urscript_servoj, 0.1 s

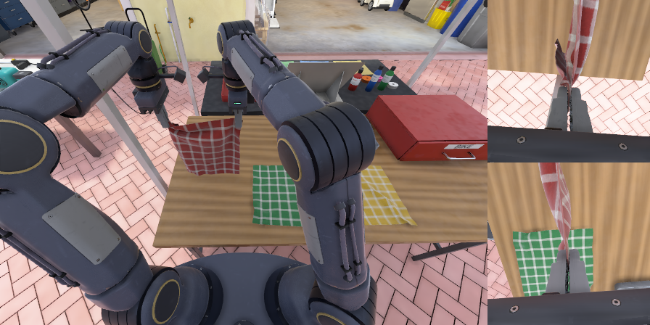R joints -53 46 -40 54 9 95 -69, 498 16 328, 0 0 -100, 100 1 0, 2. L joints -7 22 3 68 -20 93 -81, 496 246 327, 0 -1 -100, -100 -1 0, 3. Torso joints 466. Base. Head 0 52. Camera 48 1 693, 62 0 -78, 0 -100 0
servoj([-0.9296, 0.8026, -0.6966, 0.9464, 0.1570, 1.6537, -1.2027]) # right
rq_move(251) # right
servoj([-0.1210, 0.3865, 0.0437, 1.1895, -0.3533, 1.6211, -1.4081]) # left
rq_move(248) # left
set_torso([0.466])
set_base([0.000, 0.000, 0.0000])
set_head([-0.0013, 0.8997])

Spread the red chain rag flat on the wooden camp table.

servoj([-0.9153, 0.8069, -0.6944, 0.9355, 0.1590, 1.6564, -1.2101]) # right
rq_move(254) # right
servoj([-0.1366, 0.4006, 0.0262, 1.1750, -0.3545, 1.6225, -1.3046]) # left
rq_move(255) # left
set_base([0.000, 0.000, 0.0001])
